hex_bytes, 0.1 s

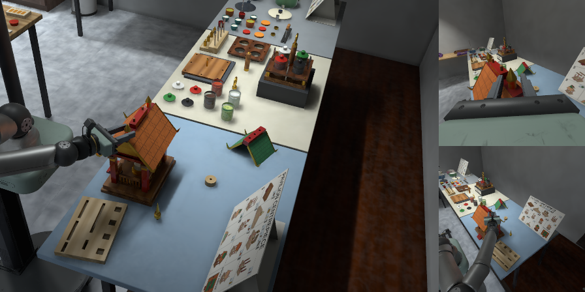R -206 982 1152, 72 11 68, 69 0 -73, 37. Base. Camera 2149, 6 66 75, 100 -10 0

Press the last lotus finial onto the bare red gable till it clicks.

80E803800800800800A9F800800800
